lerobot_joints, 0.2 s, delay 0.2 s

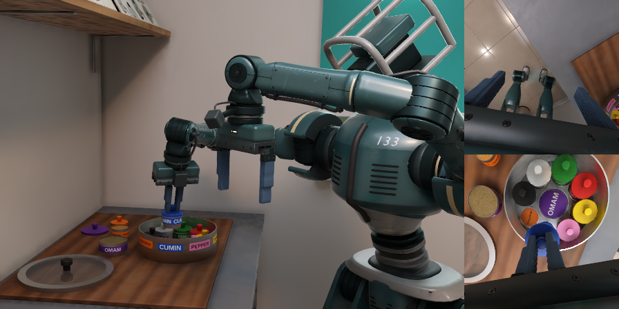R joints 78 80 -70 118 -98 109 -41, 359 -413 1015, -4 -24 -97, -97 23 -1, 14. L joints 117 11 -94 77 -65 97 -113, 460 4 1154, 0 0 -100, 0 -100 0, 110. Torso joints 405. Base. Camera 1039 723 1361, -60 -78 -15, -80 61 3
{"right_j1.pos": 78.0, "right_j2.pos": 80.0, "right_j3.pos": -69.7, "right_j4.pos": 118.3, "right_j5.pos": -97.6, "right_j6.pos": 108.8, "right_j7.pos": -40.7, "right_grip.pos": 13, "left_j1.pos": 116.6, "left_j2.pos": 11.1, "left_j3.pos": -93.9, "left_j4.pos": 77.2, "left_j5.pos": -64.8, "left_j6.pos": 97.0, "left_j7.pos": -113.2, "left_grip.pos": 100, "t1.pos": 405.3, "forward.pos": 0.0, "left.pos": 0.0, "turn_left.pos": 0.0}

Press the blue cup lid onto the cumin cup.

{"right_j1.pos": 78.8, "right_j2.pos": 77.8, "right_j3.pos": -70.4, "right_j4.pos": 118.8, "right_j5.pos": -97.2, "right_j6.pos": 109.6, "right_j7.pos": -38.4, "right_grip.pos": 0, "left_j1.pos": 116.6, "left_j2.pos": 11.2, "left_j3.pos": -93.9, "left_j4.pos": 77.2, "left_j5.pos": -64.8, "left_j6.pos": 97.0, "left_j7.pos": -113.2, "left_grip.pos": 100, "t1.pos": 404.9, "forward.pos": 0.0, "left.pos": 0.0, "turn_left.pos": 0.0}
